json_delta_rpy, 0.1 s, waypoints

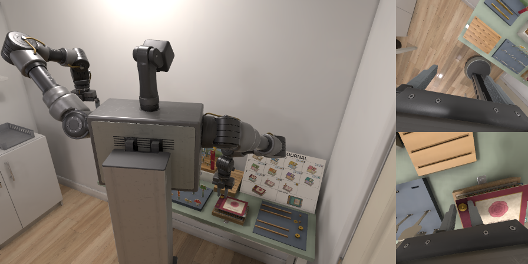R 370 -289 868, 0 0 -100, -33 -94 0, 28. L 425 436 1292, 0 0 -100, 0 -100 0, 110. Base. Camera -719 -216 1797, 89 6 -45, 8 -100 3

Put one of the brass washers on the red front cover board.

{"right": {"position": {"x": 0.0, "y": -0.3, "z": 0.4}, "rotation": {"roll": 0.0, "pitch": 0.0, "yaw": -0.1}, "grip": 0.27}, "left": {"position": {"x": -0.2, "y": -1.2, "z": 0.4}}, "base": {"forward": -0.1, "left": -0.1, "turn_left": 0.0}}
